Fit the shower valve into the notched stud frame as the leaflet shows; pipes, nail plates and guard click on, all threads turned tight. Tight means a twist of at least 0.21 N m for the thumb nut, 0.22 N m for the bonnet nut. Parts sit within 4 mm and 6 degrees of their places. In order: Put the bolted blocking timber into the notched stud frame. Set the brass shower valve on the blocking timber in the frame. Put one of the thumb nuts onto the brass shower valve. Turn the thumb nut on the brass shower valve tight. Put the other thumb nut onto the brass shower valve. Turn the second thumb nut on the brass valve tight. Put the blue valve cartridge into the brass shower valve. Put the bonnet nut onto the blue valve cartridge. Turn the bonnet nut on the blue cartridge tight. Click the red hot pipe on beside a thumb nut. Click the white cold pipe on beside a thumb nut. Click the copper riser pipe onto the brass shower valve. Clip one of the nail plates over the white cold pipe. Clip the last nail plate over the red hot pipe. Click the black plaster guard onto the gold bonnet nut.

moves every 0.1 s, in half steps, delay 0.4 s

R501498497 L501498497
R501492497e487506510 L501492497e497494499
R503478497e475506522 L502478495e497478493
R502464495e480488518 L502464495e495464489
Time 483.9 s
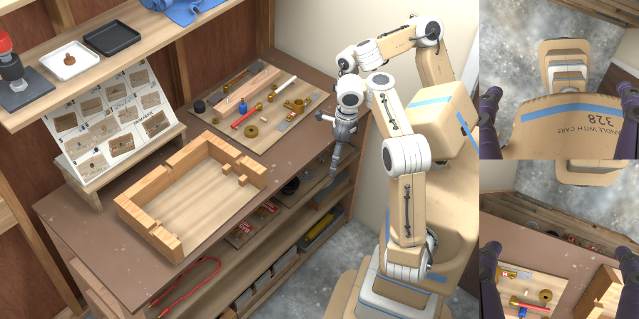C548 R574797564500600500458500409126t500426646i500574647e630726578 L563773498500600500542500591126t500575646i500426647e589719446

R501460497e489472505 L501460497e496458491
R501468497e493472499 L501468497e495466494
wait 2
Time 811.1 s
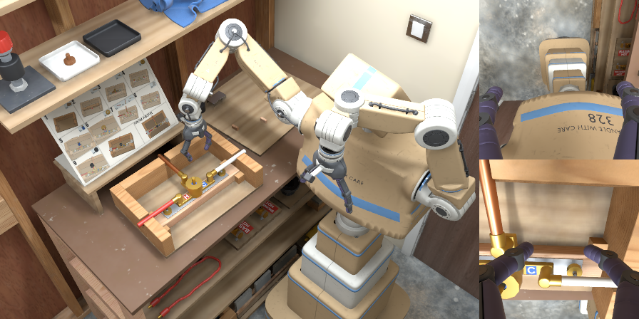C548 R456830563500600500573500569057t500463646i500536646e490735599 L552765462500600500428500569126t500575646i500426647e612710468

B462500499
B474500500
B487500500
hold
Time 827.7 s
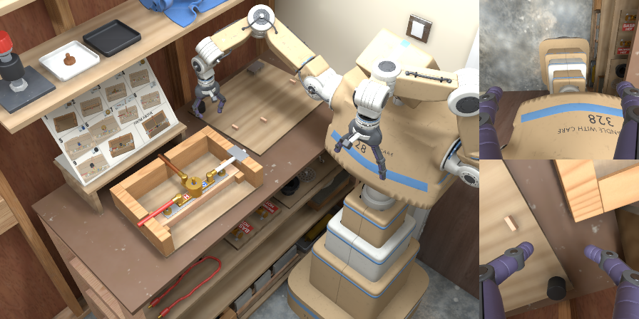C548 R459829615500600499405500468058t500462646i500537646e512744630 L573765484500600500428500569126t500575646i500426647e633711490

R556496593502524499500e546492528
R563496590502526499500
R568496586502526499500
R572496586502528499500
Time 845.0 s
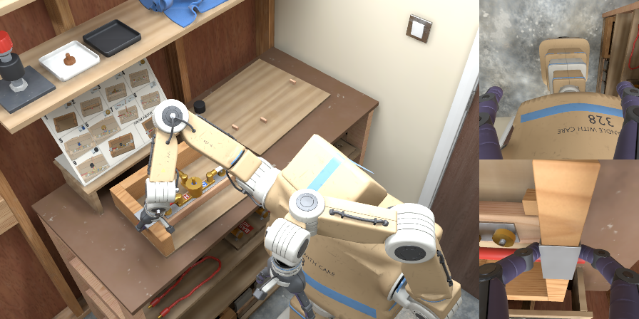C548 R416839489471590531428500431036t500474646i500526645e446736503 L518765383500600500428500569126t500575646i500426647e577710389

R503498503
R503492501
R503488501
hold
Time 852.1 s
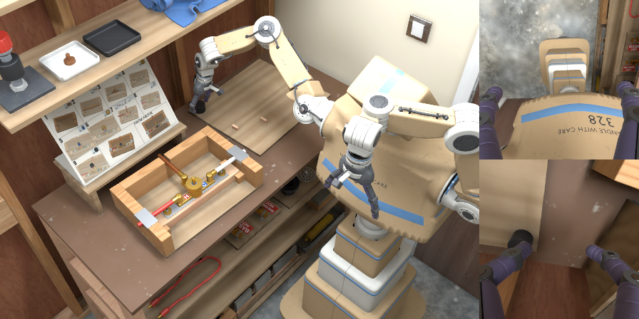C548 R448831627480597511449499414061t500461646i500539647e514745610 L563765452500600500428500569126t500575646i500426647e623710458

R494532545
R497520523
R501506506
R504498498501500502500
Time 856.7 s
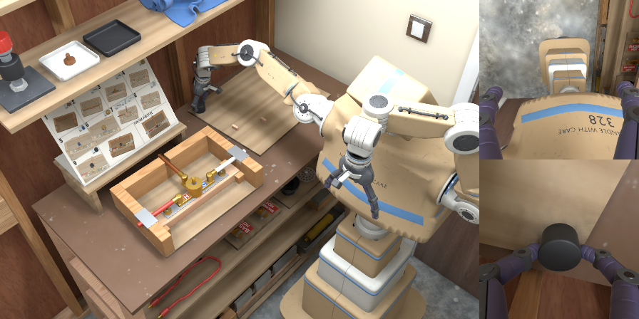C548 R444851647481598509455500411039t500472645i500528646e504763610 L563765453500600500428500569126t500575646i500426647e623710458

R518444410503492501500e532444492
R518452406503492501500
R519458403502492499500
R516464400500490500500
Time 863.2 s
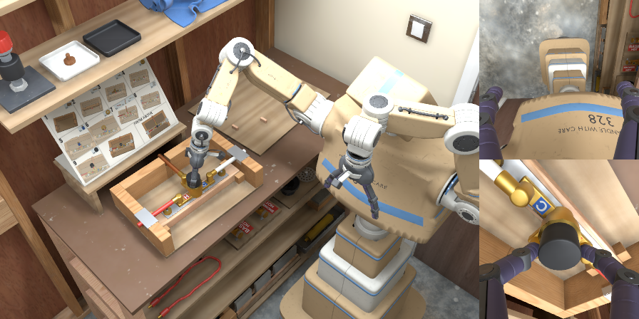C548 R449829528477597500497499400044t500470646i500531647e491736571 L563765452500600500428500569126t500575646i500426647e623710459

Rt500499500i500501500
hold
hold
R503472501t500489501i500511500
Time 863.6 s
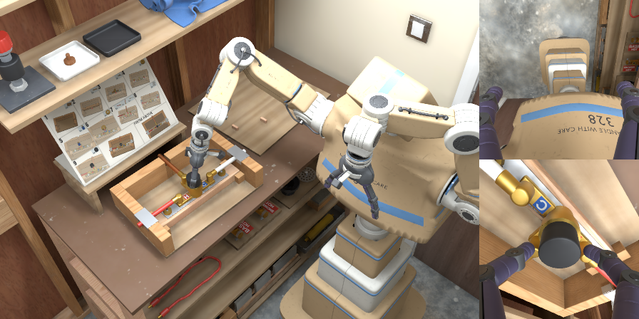C548 R449829529477597500497500400058t500463646i500537647e491736571 L563765452500600500428500569126t500575646i500426647e623710459

R504446498
R512426492499500507500t500491500
R518420487497500512500
R523416483495500518500e532472516
R526416479494500520500e527480516
R525424482496500520500e527478510
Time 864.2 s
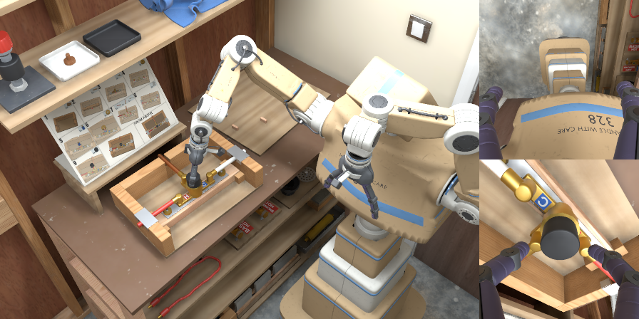C548 R449822528477597500497499400076t500453647i500546647e495732572 L563765452500600500428500569126t500575646i500426647e623710459

R521432484497500517500e528476503
R519442485498502514500
R517456488498500510500
R510472493499500507500
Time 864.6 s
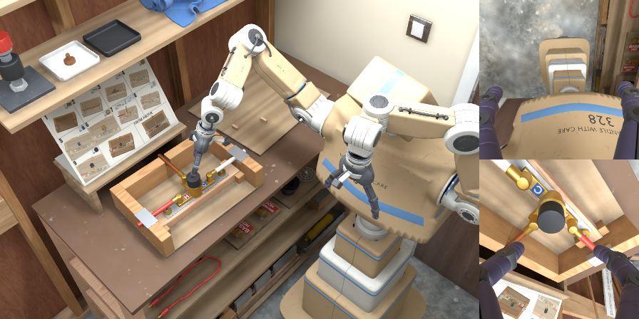C548 R454805525464593496498495400079t500452646i500548647e501727576 L563765453500600500428500569126t500575646i500426647e623711459

hold
hold
hold
hold
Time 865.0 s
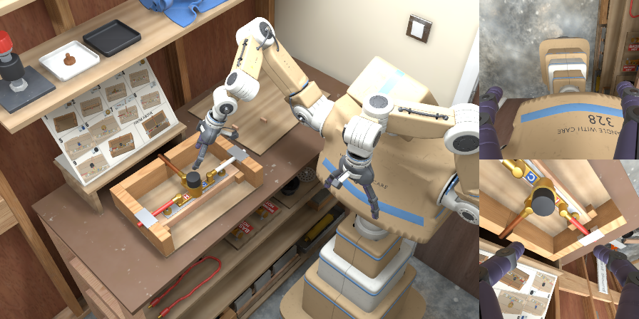C548 R457794522455589494498492400079t500452646i500548647e506723576 L563765452500600500428500569126t500575646i500426647e623711459

R504496500
hold
hold
hold
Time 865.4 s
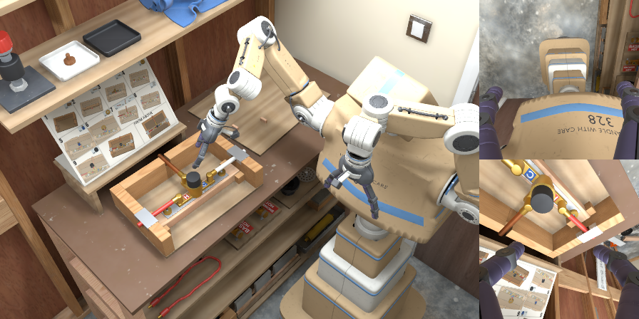C548 R456794522455589494498493400079t500452646i500548647e506723576 L563765452500600500428500569126t500575646i500426647e623711459

hold
hold
hold
hold
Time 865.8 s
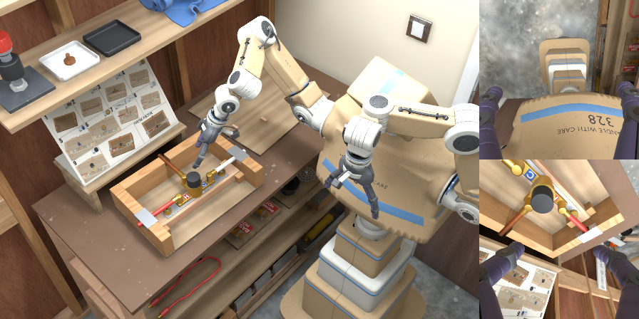C548 R457794522455589494498493400079t500452646i500548647e506723576 L563765452500600500428500569126t500575646i500426647e623710459

hold
hold
hold
hold
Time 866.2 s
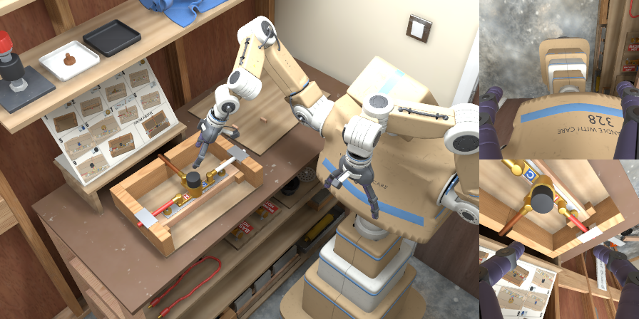C548 R457794522455589494498493400079t500452646i500548647e506723576 L563765452500600500428500569126t500575646i500426647e623710459

done
